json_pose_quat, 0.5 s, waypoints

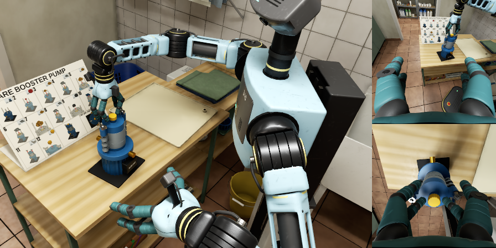R 543 -116 1033, 0 0 -100, -51 -86 0, 73, tips 19 -32 136, 19 58 134, -19 25 131, -19 -25 131. L 339 335 1182, 59 -68 -43, -73 -68 8, 112, tips 19 66 131, 19 -66 131, -19 -66 131, -19 66 131. Base. Camera 287 711 1670, -1 -78 -62, -100 -4 8
{"right": {"position": [0.543, -0.116, 1.033], "rotation": [0.001, 0.965, -0.263, 0.001], "gripper": 0.073, "thumb": [0.019, -0.032, 0.136], "index": [0.019, 0.058, 0.134], "middle": [-0.019, 0.025, 0.131], "ring": [-0.019, -0.025, 0.131]}, "left": {"position": [0.339, 0.335, 1.182], "rotation": [0.243, 0.784, -0.316, 0.476], "gripper": 0.112, "thumb": [0.019, 0.066, 0.131], "index": [0.019, -0.066, 0.131], "middle": [-0.019, -0.066, 0.131], "ring": [-0.019, 0.066, 0.131]}, "base": [0.000, 0.000, 0.000]}

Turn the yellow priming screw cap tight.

{"right": {"position": [0.542, -0.117, 1.034], "rotation": [0.001, 0.965, -0.262, 0.000], "gripper": 0.017, "thumb": [0.019, -0.008, 0.131], "index": [0.019, 0.024, 0.137], "middle": [-0.019, 0.024, 0.131]}, "left": {"rotation": [0.243, 0.784, -0.316, 0.477]}, "base": [0.001, 0.000, 0.000]}
